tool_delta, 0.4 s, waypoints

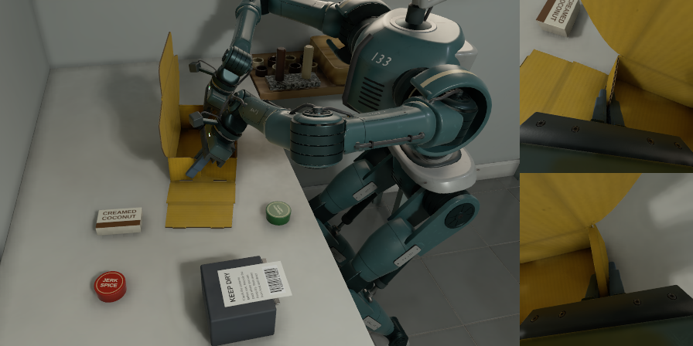R -144 695 1086, -49 87 -3, -3 2 100, 10. L -140 689 864, -60 79 -11, -19 0 98, 3. Base. Camera 718, 2 62 78, 100 -3 0

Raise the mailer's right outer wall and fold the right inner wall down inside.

R493501505499504498497 L524494453499498501537 B500500500
